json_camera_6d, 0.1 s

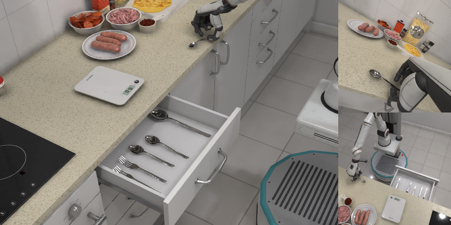R 155 -319 1932, -6 79 61, -73 -45 51, 9, tips 24 45 155, 25 89 157, 9 62 106, -14 57 94, -30 56 85. Camera 1941, -3 -75 -66
{"arm": {"position": [0.155, -0.319, 1.932], "rotation": [-0.681, 0.415, -0.603, -0.729, -0.453, 0.513], "gripper": 0.009, "thumb": [0.024, 0.045, 0.155], "index": [0.025, 0.089, 0.157], "middle": [0.009, 0.062, 0.106], "ring": [-0.014, 0.057, 0.094], "little": [-0.030, 0.056, 0.085]}}

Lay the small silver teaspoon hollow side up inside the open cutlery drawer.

{"arm": {"position": [0.156, -0.312, 1.938], "rotation": [-0.682, 0.415, -0.603, -0.729, -0.455, 0.511], "gripper": 0.009, "thumb": [0.024, 0.045, 0.155], "index": [0.025, 0.089, 0.157], "middle": [0.009, 0.062, 0.106], "ring": [-0.014, 0.057, 0.094], "little": [-0.030, 0.056, 0.084]}}
